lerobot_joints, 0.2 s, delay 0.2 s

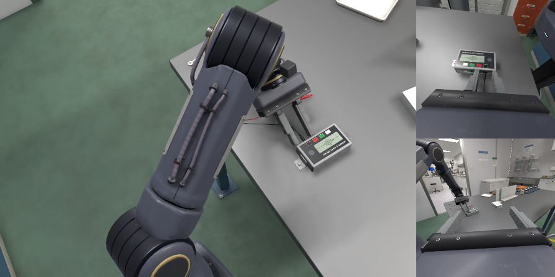R joints 12 14 2 140 99 61 15, 385 -59 216, 48 87 -7, 88 -48 5, 110. L joints 16 48 -43 88 53 91 22, 419 340 27, 9 -82 -57, -99 -11 0, 29. Torso joints 499. Camera 149 -9 883, 9 45 -89, 91 -41 -11
{"right_j1.pos": 12.0, "right_j2.pos": 13.8, "right_j3.pos": 2.0, "right_j4.pos": 139.7, "right_j5.pos": 98.8, "right_j6.pos": 61.1, "right_j7.pos": 15.1, "right_grip.pos": 100, "left_j1.pos": 15.6, "left_j2.pos": 47.7, "left_j3.pos": -43.5, "left_j4.pos": 88.1, "left_j5.pos": 53.5, "left_j6.pos": 90.8, "left_j7.pos": 21.8, "left_grip.pos": 26, "t1.pos": 499.1}

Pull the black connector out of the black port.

{"right_j1.pos": 12.0, "right_j2.pos": 13.8, "right_j3.pos": 2.0, "right_j4.pos": 139.7, "right_j5.pos": 98.8, "right_j6.pos": 61.1, "right_j7.pos": 15.1, "right_grip.pos": 100, "left_j1.pos": 15.5, "left_j2.pos": 47.6, "left_j3.pos": -43.5, "left_j4.pos": 88.4, "left_j5.pos": 53.5, "left_j6.pos": 90.3, "left_j7.pos": 21.5, "left_grip.pos": 0, "t1.pos": 499.0}
